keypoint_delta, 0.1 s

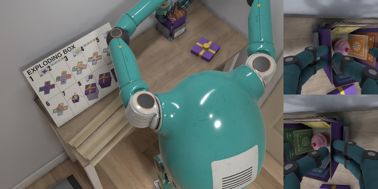R 199 1107 1209, -38 92 -6, 69 33 65, 6, tips 0 -12 145, 12 11 147, -12 12 147. L 117 1107 1142, 14 92 37, 78 -33 53, 6, tips 0 12 145, 12 -12 147, -12 -12 146. Base. Camera 2021, 0 85 52, 100 0 0

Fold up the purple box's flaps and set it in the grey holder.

R500500500504503504496499496t500505500i500494500m500494500 L500500500496503497505499503t500495500i500505500m500504500 B500500500
